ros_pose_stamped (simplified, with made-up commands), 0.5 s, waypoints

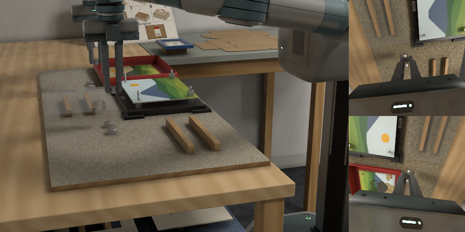R 704 -164 110, 1 -1 -100, 100 1 1, 17. L 703 179 110, 1 1 -100, -100 0 -1, 17. Base. Camera 882 1459 452, -24 -92 -31, -97 26 -1
right_pose: {position: {x: 0.7038, y: -0.1636, z: 0.1103}, orientation: {x: 0.705, y: 0.709, z: 0.000, w: 0.004}}
right_gripper: {position: 0.0172}
left_pose: {position: {x: 0.7035, y: 0.1791, z: 0.1098}, orientation: {x: -0.708, y: 0.706, z: -0.001, w: 0.005}}
left_gripper: {position: 0.0172}
base: {forward: 0.0000, left: 0.0000, turn_left: 0.000}

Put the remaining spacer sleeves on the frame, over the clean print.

right_pose: {position: {x: 0.6266, y: -0.0967, z: 0.0991}, orientation: {x: 0.705, y: 0.709, z: -0.001, w: -0.002}}
right_gripper: {position: 0.0132}
left_pose: {position: {x: 0.6283, y: 0.1083, z: 0.0980}, orientation: {x: -0.708, y: 0.706, z: 0.000, w: 0.000}}
left_gripper: {position: 0.0132}
base: {forward: 0.0000, left: 0.0001, turn_left: 0.000}
